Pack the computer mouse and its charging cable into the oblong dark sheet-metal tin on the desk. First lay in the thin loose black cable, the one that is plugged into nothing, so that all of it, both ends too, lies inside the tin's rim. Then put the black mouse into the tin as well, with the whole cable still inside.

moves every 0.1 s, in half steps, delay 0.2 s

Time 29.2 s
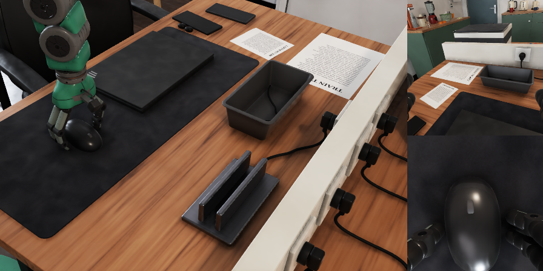C540 R444668444500600500433500426063t500459646i512540647m488540647e419541447 L460599523597522487484516403126t500575645i512426647m488426647e360530528

Rt500500499i500495500m500495500
Rt500499500i500495500m500495500
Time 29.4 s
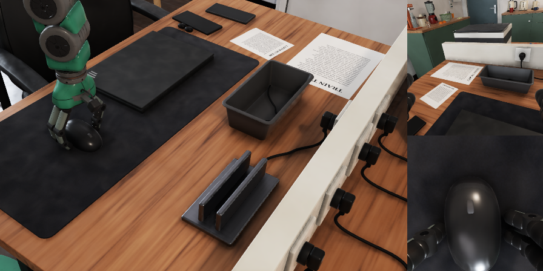C540 R444668444500600500433500426059t500462646i512538647m488538647e419541447 L460599523597522487484516403126t500575645i512426647m488426647e360530528

Ri500495500m500495500
Ri500495500m500495500
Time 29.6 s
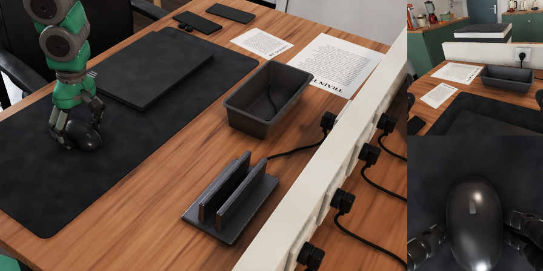C540 R444668444500600500433500426057t500462645i512536647m488537647e419541447 L460599523597522487484516403126t500575645i512426647m488426647e360530528

Ri500499500m500495500
Rt500504499i500498499m500497499
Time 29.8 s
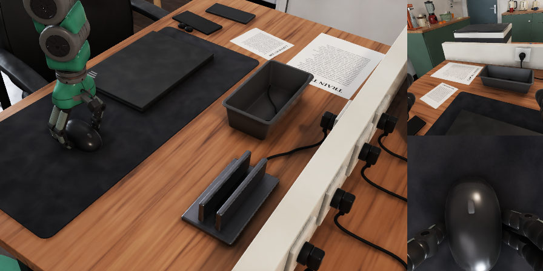C540 R444668444500600500433500426056t500461646i512535647m488535647e419541447 L460599523597522487484516403126t500575645i512426647m488426647e360530528

Rt500510499i500494499m500494499
Rt500514498i500490498m500490498
Rt500514498i500490498
Rt500514498i500488498m500488498
